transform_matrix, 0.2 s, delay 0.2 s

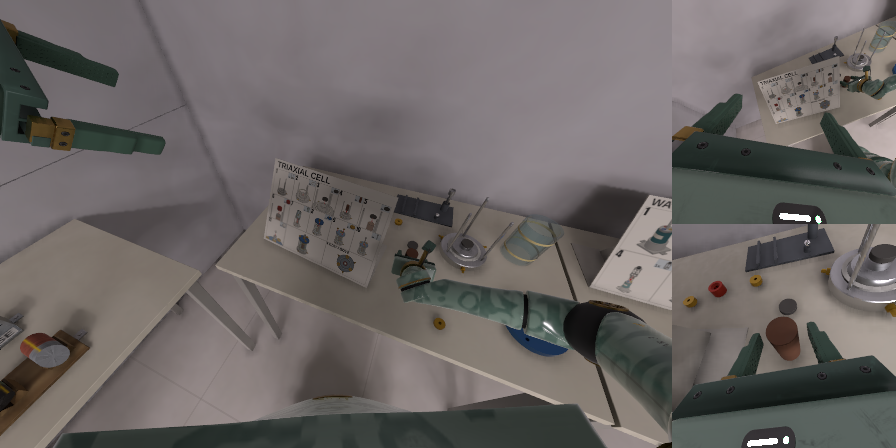R 509 -263 910, 77 -30 -56, -35 -94 1, 62. L 396 230 1412, 69 -45 -57, -71 -59 -40, 110. Base. Camera 108 -4 1512, 68 -3 -73, -4 -100 0
right matrix: 0.528 -0.351 0.773 0.509 -0.185 -0.936 -0.298 -0.263 0.829 0.015 -0.559 0.910; gripper: 0.062
left matrix: 0.154 -0.707 0.691 0.396 -0.673 -0.587 -0.450 0.230 0.724 -0.395 -0.566 1.412; gripper: 0.110
base: 0.000 0.000 0.000

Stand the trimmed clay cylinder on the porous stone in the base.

right matrix: 0.530 -0.349 0.773 0.512 -0.184 -0.937 -0.297 -0.265 0.828 0.015 -0.561 0.906; gripper: 0.058
left matrix: 0.154 -0.707 0.691 0.396 -0.673 -0.587 -0.451 0.230 0.724 -0.395 -0.566 1.412
